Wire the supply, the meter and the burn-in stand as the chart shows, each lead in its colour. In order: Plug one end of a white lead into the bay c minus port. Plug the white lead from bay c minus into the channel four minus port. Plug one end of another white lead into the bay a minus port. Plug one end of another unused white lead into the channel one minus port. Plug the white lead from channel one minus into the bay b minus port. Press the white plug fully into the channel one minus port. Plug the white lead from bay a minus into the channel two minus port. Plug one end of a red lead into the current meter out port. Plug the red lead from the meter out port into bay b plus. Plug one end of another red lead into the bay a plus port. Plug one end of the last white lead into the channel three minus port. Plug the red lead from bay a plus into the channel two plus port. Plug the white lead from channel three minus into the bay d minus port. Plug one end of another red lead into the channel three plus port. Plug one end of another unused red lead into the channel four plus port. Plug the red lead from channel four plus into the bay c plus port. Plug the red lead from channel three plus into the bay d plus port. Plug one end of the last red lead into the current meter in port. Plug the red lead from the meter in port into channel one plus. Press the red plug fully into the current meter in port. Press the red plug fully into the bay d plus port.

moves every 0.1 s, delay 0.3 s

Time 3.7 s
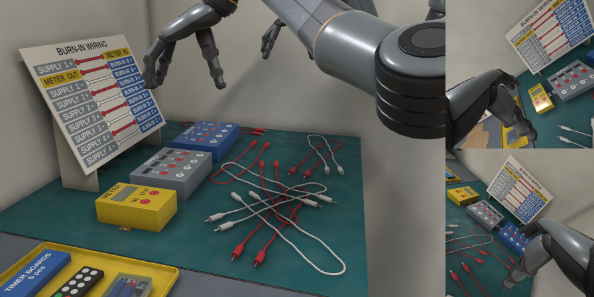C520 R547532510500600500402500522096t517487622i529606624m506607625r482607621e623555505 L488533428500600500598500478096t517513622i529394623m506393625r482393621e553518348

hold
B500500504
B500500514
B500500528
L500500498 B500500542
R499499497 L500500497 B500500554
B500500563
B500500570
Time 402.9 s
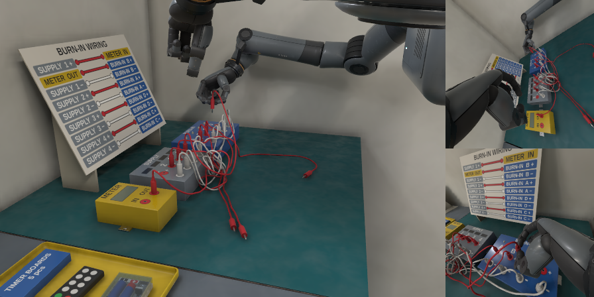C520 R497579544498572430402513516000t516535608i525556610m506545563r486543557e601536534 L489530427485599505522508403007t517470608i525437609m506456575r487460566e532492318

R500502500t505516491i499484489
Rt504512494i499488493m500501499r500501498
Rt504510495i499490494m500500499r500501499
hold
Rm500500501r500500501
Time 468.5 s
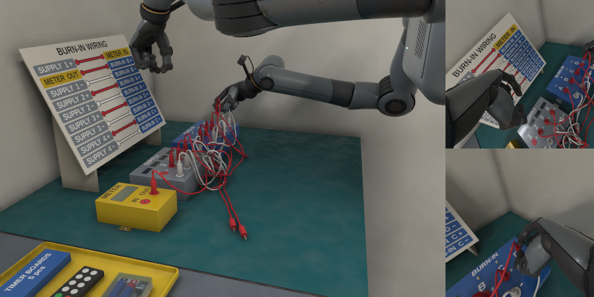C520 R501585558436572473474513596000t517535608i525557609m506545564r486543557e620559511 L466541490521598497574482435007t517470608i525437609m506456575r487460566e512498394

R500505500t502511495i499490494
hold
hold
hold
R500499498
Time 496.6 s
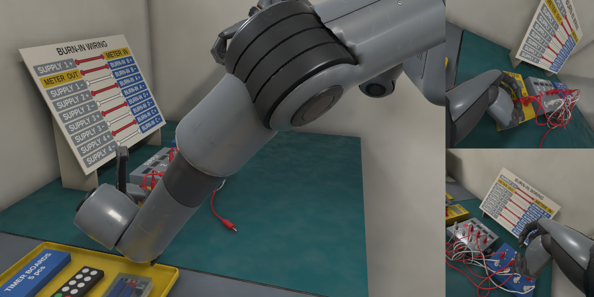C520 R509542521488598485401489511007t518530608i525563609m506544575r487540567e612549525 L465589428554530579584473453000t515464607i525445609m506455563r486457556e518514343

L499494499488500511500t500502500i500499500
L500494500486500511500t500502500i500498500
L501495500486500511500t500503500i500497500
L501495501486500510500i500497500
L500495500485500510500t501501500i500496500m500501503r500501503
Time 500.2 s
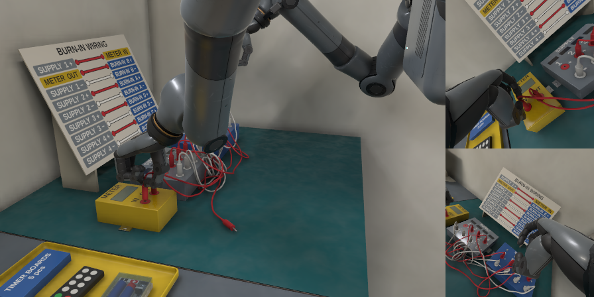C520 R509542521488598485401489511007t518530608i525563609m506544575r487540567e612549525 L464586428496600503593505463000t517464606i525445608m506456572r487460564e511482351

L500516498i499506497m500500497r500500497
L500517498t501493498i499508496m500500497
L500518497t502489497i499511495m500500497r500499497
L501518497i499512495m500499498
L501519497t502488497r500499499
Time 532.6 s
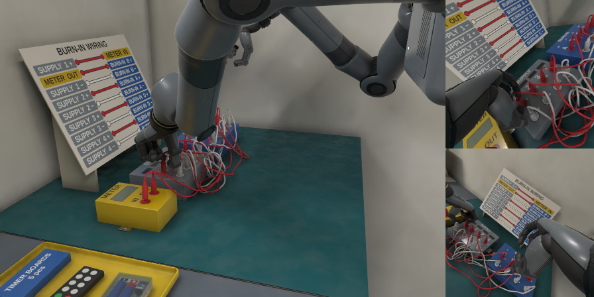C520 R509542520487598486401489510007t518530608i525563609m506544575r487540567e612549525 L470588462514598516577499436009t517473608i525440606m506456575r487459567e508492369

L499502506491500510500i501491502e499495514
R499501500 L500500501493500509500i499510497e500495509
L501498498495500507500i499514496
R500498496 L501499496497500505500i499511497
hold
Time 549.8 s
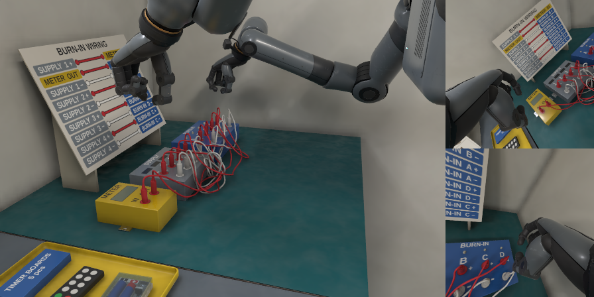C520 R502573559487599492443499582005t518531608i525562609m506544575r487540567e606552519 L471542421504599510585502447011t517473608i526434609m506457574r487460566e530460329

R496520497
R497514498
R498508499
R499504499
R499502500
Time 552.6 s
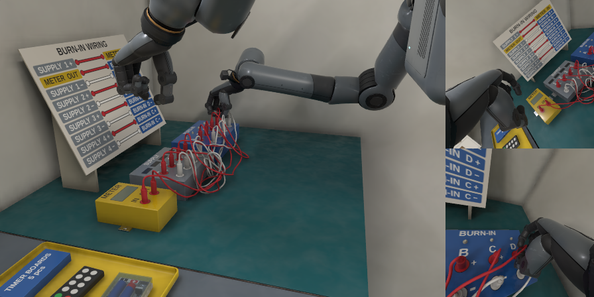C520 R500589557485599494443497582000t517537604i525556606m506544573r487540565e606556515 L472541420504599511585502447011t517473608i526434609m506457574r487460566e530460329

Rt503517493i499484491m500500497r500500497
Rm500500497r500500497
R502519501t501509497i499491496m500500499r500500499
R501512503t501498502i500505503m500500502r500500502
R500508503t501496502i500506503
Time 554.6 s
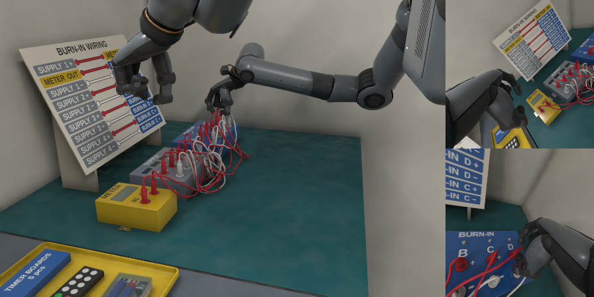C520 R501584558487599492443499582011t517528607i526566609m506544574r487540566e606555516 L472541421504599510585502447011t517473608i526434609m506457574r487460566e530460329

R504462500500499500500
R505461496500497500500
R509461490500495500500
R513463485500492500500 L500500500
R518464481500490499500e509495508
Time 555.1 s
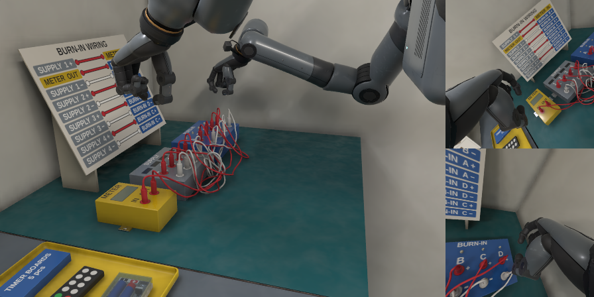C520 R504566559488599492442499581011t517527607i526566609m506544575r487540567e605552520 L472541421504599510585502447011t517473608i526434609m506457574r487460566e530460329

R519467479500489499500
R517471480500490499500
R513478484500492500500
R508486490499495500500
R504493495499497499500
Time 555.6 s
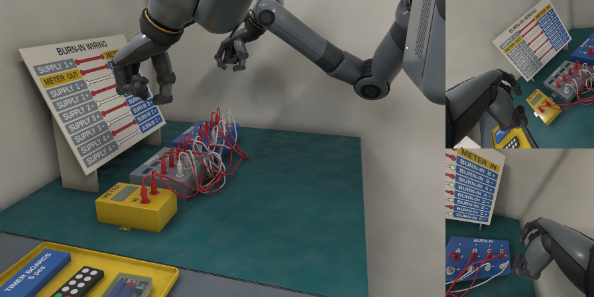C520 R512547549489599491429499570012t517527607i526566609m506544575r487540567e608550523 L472541421504599510585502447011t517473608i526434609m506457574r487460566e530460329

R501497498
hold
hold
hold
hold
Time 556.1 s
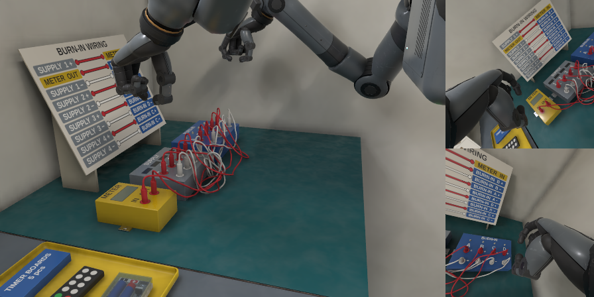C520 R515543546490599490425500566012t517527607i526566609m506544575r487540567e609549524 L471542421504599510585502447011t517473608i526434609m506457574r487460566e530460329

hold
hold
hold
hold
hold
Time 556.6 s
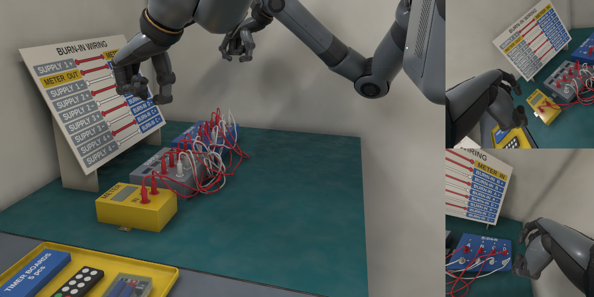C520 R515543546490599490425500566012t517527607i526566609m506544575r487540567e609549524 L471541421504599510585502447011t517473608i526434609m506457574r487460566e530460329

hold
hold
hold
hold
hold
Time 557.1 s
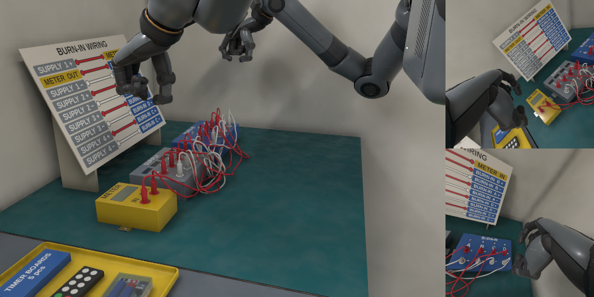C520 R515543546490599490425500567012t517527607i526566609m506544575r487540567e609549524 L471541421504599510585502447011t517473608i526434609m506457574r487460566e530460329

done
